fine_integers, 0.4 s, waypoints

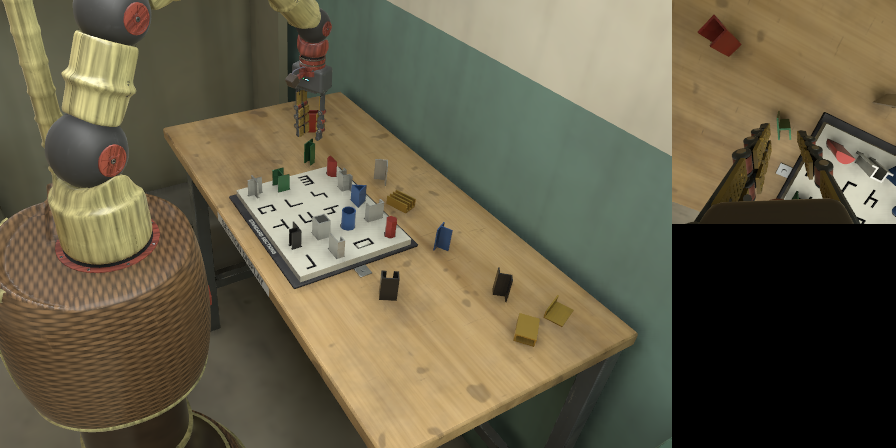R 569 379 101, 0 0 -100, 58 -82 0, 38. Base. Camera 70 -939 876, 32 72 -61, 93 -37 4
56949,37934,10059,-29912,-9535,43,3802,0,0,0

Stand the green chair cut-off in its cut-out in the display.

56950,37917,7420,-29920,-9642,41,3802,5,4,0
